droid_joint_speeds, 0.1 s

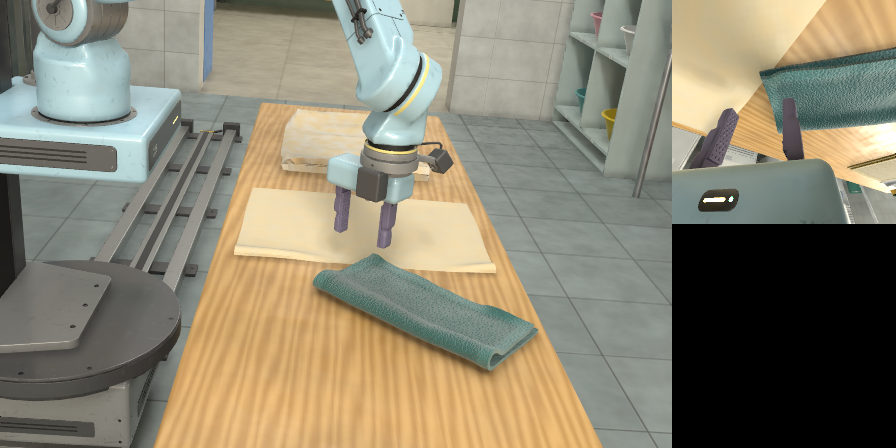R joints 23 58 -29 82 17 57 51, 530 -382 54, 0 -1 -100, 79 -61 0, 55. Torso joints 293. Camera 433 -1265 439, 4 92 -39, 100 -1 8

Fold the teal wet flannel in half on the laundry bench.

[-0.04, -0.09, -0.11, -0.41, -0.32, 0.58, 0.05, 0.24, -0.001]
